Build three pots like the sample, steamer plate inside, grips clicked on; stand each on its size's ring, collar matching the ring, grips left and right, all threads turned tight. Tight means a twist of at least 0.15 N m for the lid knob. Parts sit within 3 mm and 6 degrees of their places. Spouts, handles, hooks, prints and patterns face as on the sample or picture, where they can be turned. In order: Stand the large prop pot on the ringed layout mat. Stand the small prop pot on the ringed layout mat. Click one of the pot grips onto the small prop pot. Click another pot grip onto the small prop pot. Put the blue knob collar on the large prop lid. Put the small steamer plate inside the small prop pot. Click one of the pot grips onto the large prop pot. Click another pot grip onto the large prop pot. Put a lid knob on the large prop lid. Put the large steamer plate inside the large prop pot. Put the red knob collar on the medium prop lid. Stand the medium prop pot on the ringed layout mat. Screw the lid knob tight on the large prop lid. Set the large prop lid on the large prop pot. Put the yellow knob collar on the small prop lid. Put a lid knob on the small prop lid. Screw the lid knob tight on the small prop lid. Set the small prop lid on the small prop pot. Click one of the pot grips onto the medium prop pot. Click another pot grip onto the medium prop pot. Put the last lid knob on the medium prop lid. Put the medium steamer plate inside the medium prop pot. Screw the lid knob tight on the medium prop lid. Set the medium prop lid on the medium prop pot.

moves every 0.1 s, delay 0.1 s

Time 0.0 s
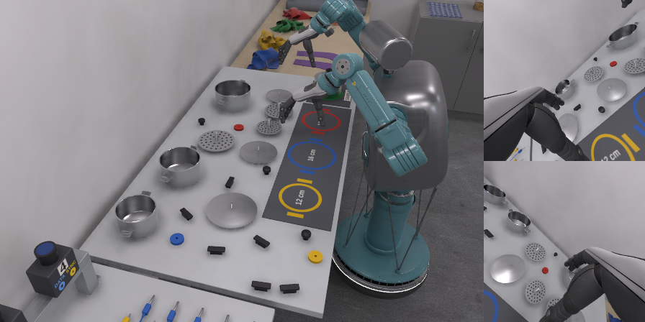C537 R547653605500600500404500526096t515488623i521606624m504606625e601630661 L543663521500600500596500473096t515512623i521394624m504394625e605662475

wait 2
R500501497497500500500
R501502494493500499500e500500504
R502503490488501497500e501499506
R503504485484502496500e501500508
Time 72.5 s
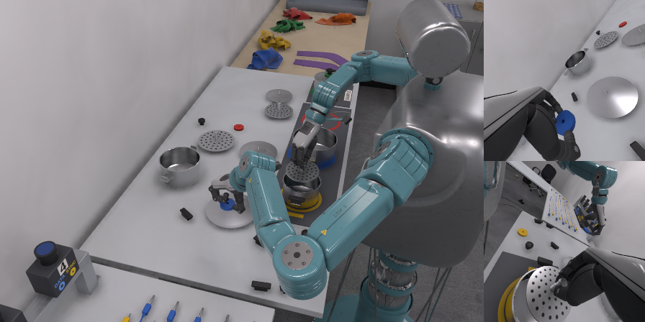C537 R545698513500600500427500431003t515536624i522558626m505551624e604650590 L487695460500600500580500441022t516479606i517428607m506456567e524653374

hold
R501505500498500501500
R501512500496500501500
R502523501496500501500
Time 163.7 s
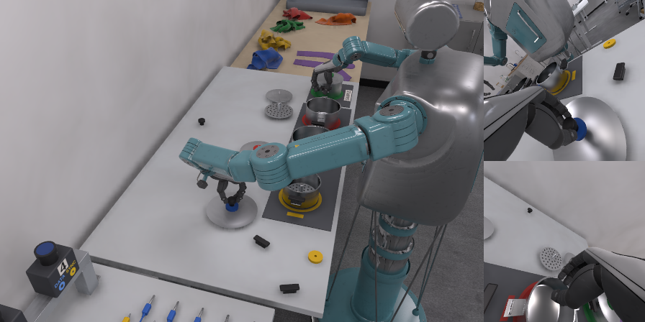C537 R576691626500600500429500571022t515528625i521566625m504565625e660664630 L489721497500600501405501468020t515472624i522436626m504438625e515652450

L500502499500497500500
Lt500501500i500499500m500499500
L499501500500494500500t501502500i500498500m500498500
L498500500500486500500t501503500i500497500m500497500
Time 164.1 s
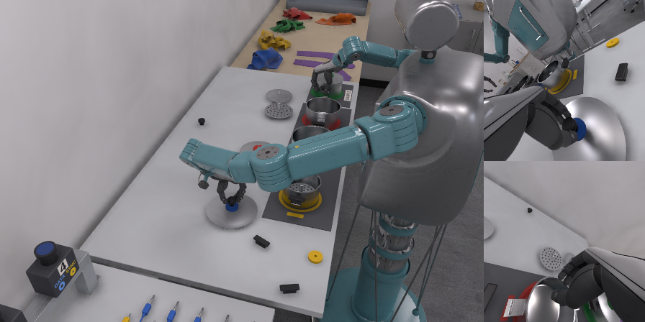C537 R576691626500600500429500571022t515528625i521566625m504565625e661664630 L489721497500600501407501464024t514474625i522434626m504436625e515653449

L498500500500471500500t501508500i500491499m500490500
L499500499500457500500t500505500m500492500e510495457
L500500499500449500500t500502500i499496500
L501499500500448500500
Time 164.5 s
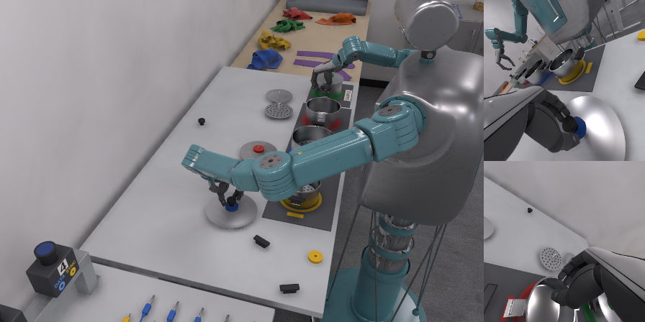C537 R576691626500600500429500571022t515528625i521566625m504565625e661664630 L488721497500600500427500432038t515480625i522427625m504428625e518652438

L501500500501450500500i500501500
L500500500501452500500
L500500500501457500500e511487476
L500499500501464500500
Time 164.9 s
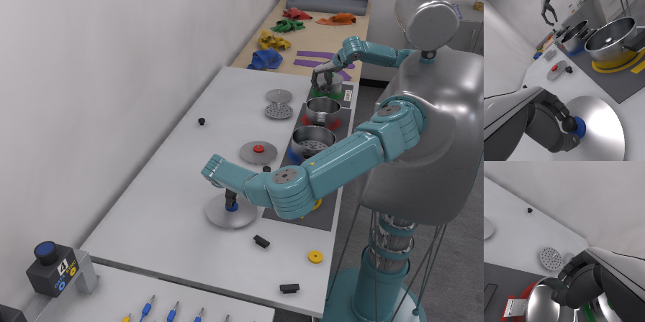C537 R576691626500600500429500571022t515528625i521566625m504565625e661664630 L488721496500600499491499400039t515480625i521426626m504427625e524648421

L501499500501467500500
L502500501500468499500
L501500501500468499500e507509493
L500500500500467500500e508517495
